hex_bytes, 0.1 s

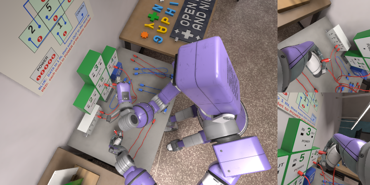R -118 775 344, -35 64 68, 14 -68 71, 2, tips 18 34 106, 19 57 108, 7 45 64, -10 43 57. L -124 942 124, 10 39 91, 63 -73 25, 1, tips 18 -34 106, 18 -56 108, 7 -45 63, -10 -43 56. Base. Camera 1094, -1 93 36, 100 1 0

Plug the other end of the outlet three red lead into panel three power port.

80886580E7B3778866FFF8008008008008008008008008008008008007F08258498659267CEFFF80182680D8007E680D800800800800800800800800800
